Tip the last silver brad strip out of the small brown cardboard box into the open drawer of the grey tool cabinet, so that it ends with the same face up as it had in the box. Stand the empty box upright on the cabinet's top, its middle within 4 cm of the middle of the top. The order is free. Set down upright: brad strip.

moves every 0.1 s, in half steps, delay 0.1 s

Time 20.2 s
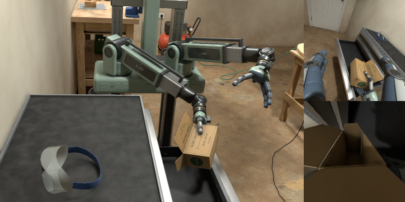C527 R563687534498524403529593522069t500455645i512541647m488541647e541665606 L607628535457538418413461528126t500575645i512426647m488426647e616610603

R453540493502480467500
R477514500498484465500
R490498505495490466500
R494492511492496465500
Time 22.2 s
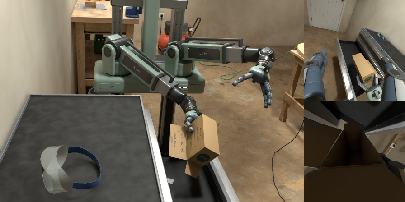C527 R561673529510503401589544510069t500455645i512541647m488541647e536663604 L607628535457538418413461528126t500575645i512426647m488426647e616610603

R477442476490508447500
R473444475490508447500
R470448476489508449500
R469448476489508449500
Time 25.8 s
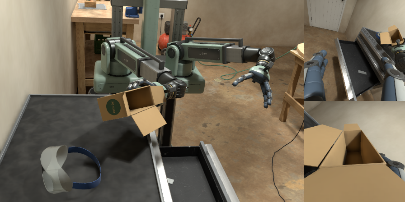C527 R492621494433488427466417545069t500455645i512541647m488541647e521629560 L607628535457538418413461528126t500575645i512426647m488426647e616610603

R433490475474514454500
R434492476474514454500
R434492476474514454500
R435496474476514455500
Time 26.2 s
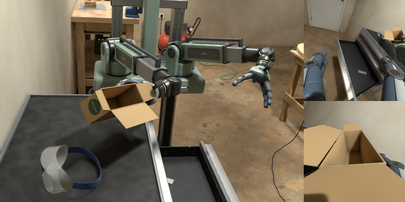C527 R482620490425496434451435558069t500455645i512541647m488541647e516624553 L607628535457538418413461528126t500575645i512426647m488426647e616610603

R435498474476514457500
R437502474474514456500
R439506475474514456500
R443510477474514454500
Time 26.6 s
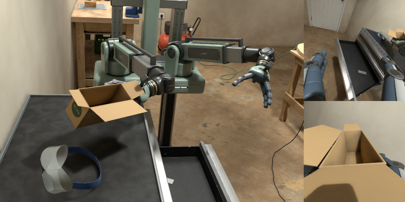C527 R471621486421506439443457570069t500455645i512541647m488541647e511619546 L607628535457538418413461528126t500575645i512426647m488426647e616610603

R444514477474514454500
R449520477476516457500
R453530476476516457500
R460540475477514457500
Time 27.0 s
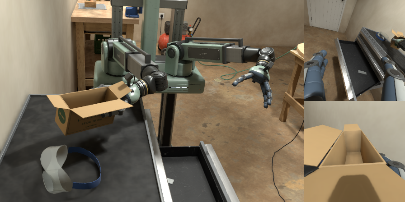C527 R463624482419518444442481579069t500455645i512541647m488541647e505616540 L607628535457538418412461528126t500575645i512426647m488426647e616610603

R472546479479512464500
R482550485486508475500
R490550492490506486500
R497544497
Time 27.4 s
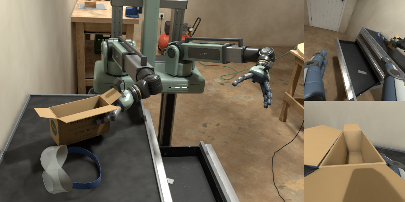C527 R459632479419526447445498583069t500455645i512541647m488541647e501618536 L607628535457538418412461528126t500575645i512426647m488426647e616610603

R498530499
R500516500
hold
hold
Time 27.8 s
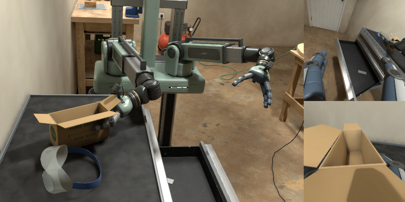C527 R459635479419526447445500584069t500455645i512541647m488541647e501621535 L607627535457538418412461528126t500575645i512426647m488426647e616610603

hold
Rt500508500i500494499m500494499
Rt500499500i500499500m500499500
Rt500498500i500502500m500502500
Rt500496500i500504500m500504500
Rt500491500i500512500m500512500
Rt500485500i500516500m500516500
Rt500491500i500512500m500512500
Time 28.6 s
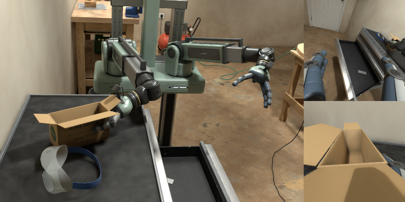C527 R459636479419526447445500584083t500448646i512548647m488548647e501622535 L607628535457538418412461528126t500575645i512426647m488426647e616610603

Rt500496500m500506500
Rt500501500i500501500m500501500
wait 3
R510494508
R528486521
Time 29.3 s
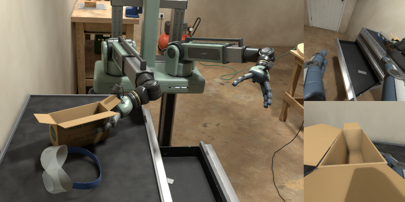C527 R459636479419526447445500584098t500442646i512557647m488557647e502622535 L607628535457538418412461528126t500575645i512426647m488426647e616610603

R553474537
R573464551
R583460559
R586460562
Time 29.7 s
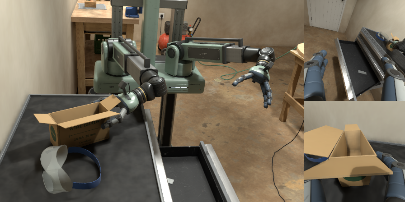C527 R466633484419526447445500584098t500442646i512557647m488557647e507619539 L607628535457538418412461528126t500575645i512426647m488426647e616610603

R581462558
R571466550
R554474537
hold
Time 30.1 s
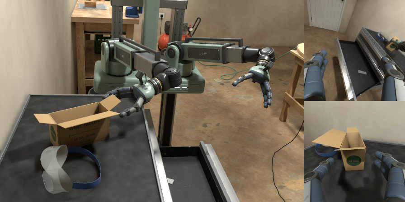C527 R480626494419526447445500584098t500442646i512557647m488557647e519613549 L607628535457538418413461528126t500575645i512426647m488426647e616610603

R513492511
hold
hold
hold
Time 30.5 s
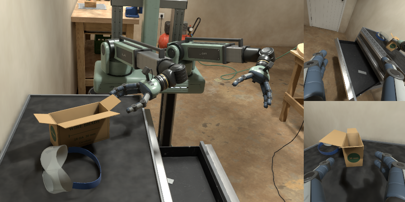C527 R483625496419526447445500584098t500442646i512557647m488557647e521613550 L607628535457538418412461528126t500575645i512426647m488426647e616610603

hold
hold
hold
hold
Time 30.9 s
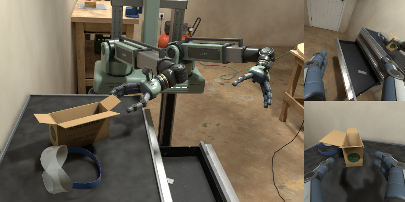C527 R483625496419526447445500584098t500442646i512557647m488557647e521613550 L607628535457538418412461528126t500575645i512426647m488426647e616610603

hold
hold
hold
hold
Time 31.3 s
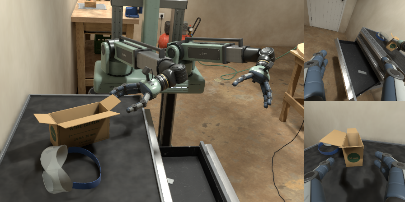C527 R483625496419526447445500584098t500442646i512557647m488557647e521613550 L607628535457538418412461528126t500575645i512426647m488426647e616610603

done
